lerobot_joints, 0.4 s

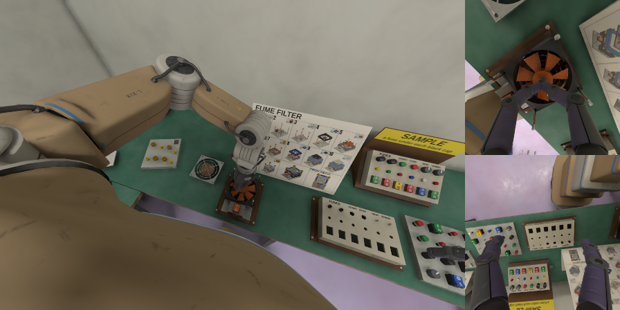R joints 148 59 -130 135 -79 26 69, 270 -365 312, 0 0 -100, 0 100 0, 126, tips 0 -74 146, 0 74 147. L joints 83 9 -111 97 -69 -10 -22, 322 114 72, 0 1 -100, 94 -35 -1, 0, tips 0 6 146, 0 -7 146. Torso joints 587. Base. Head 28 55. Camera 79 32 646, 50 27 -82, 47 -88 0
{"right_j1.pos": 147.7, "right_j2.pos": 59.1, "right_j3.pos": -130.5, "right_j4.pos": 135.3, "right_j5.pos": -78.9, "right_j6.pos": 26.3, "right_j7.pos": 68.8, "right_grip.pos": 100, "right_thumb_x.pos": 0.0, "right_thumb_y.pos": -74.4, "right_thumb_z.pos": 146.1, "right_index_x.pos": 0.0, "right_index_y.pos": 73.7, "right_index_z.pos": 146.7, "left_j1.pos": 83.3, "left_j2.pos": 8.6, "left_j3.pos": -111.5, "left_j4.pos": 97.0, "left_j5.pos": -68.7, "left_j6.pos": -9.6, "left_j7.pos": -22.4, "left_grip.pos": 0, "left_thumb_x.pos": 0.0, "left_thumb_y.pos": 5.7, "left_thumb_z.pos": 146.3, "left_index_x.pos": 0.0, "left_index_y.pos": -6.8, "left_index_z.pos": 146.2, "t1.pos": 587.3, "forward.pos": 0.0, "left.pos": 0.0, "turn_left.pos": 0.0, "pan.pos": 28.1, "tilt.pos": 55.0}

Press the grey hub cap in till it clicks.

{"right_j1.pos": 147.6, "right_j2.pos": 58.8, "right_j3.pos": -130.4, "right_j4.pos": 135.0, "right_j5.pos": -78.9, "right_j6.pos": 26.4, "right_j7.pos": 68.7, "right_grip.pos": 100, "right_thumb_x.pos": 0.0, "right_thumb_y.pos": -74.4, "right_thumb_z.pos": 146.1, "right_index_x.pos": 0.0, "right_index_y.pos": 73.6, "right_index_z.pos": 146.8, "left_j1.pos": 83.2, "left_j2.pos": 8.7, "left_j3.pos": -111.5, "left_j4.pos": 96.8, "left_j5.pos": -68.6, "left_j6.pos": -9.6, "left_j7.pos": -22.6, "left_grip.pos": 0, "left_thumb_x.pos": 0.0, "left_thumb_y.pos": -1.4, "left_thumb_z.pos": 143.5, "left_index_x.pos": 0.0, "left_index_y.pos": 3.2, "left_index_z.pos": 142.5, "t1.pos": 586.7, "forward.pos": 0.0, "left.pos": 0.0, "turn_left.pos": 0.0, "pan.pos": 28.0, "tilt.pos": 54.9}
